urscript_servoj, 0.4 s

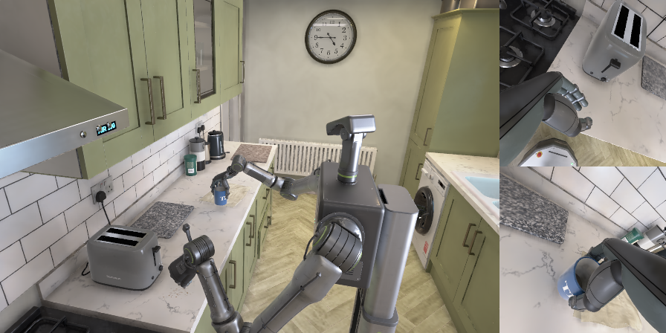R joints 27 48 96 32 -86 29, 687 -547 1005, 1 -1 -100, 94 -34 1, 70, tips 18 9 148, 25 97 149, 5 96 149, -14 90 145, -33 92 130. L joints 29 13 126 37 -115 89, 584 136 1056, 0 -79 -61, -74 -41 53, 25, tips 18 -35 148, 25 -77 149, 5 -77 149, -15 -77 144, -33 -80 130. Torso joints 795. Camera 172 999 1828, 20 -91 -37, -97 -22 2
servoj([0.4687, 0.8375, 1.6748, 0.5637, -1.5088, 0.5034]) # right
rq_move(99) # right
set_thumb([0.018, 0.009, 0.148]) # right
set_index([0.025, 0.097, 0.149]) # right
set_middle([0.005, 0.096, 0.149]) # right
set_ring([-0.014, 0.090, 0.145]) # right
set_little([-0.033, 0.092, 0.130]) # right
servoj([0.5077, 0.2299, 2.2027, 0.6515, -2.0155, 1.5481]) # left
rq_move(200) # left
set_thumb([0.018, -0.035, 0.148]) # left
set_index([0.025, -0.077, 0.149]) # left
set_middle([0.005, -0.077, 0.149]) # left
set_ring([-0.015, -0.077, 0.144]) # left
set_little([-0.033, -0.080, 0.130]) # left
set_torso([0.795])

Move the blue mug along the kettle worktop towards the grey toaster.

servoj([0.4773, 0.6622, 1.8149, 0.4371, -1.6314, 0.4792]) # right
rq_move(133) # right
set_thumb([0.019, 0.037, 0.145]) # right
set_index([0.024, 0.079, 0.147]) # right
set_middle([0.005, 0.087, 0.148]) # right
servoj([0.5077, 0.2282, 2.2041, 0.6495, -2.0169, 1.5477]) # left
set_thumb([0.018, -0.034, 0.148]) # left
set_little([-0.033, -0.079, 0.130]) # left
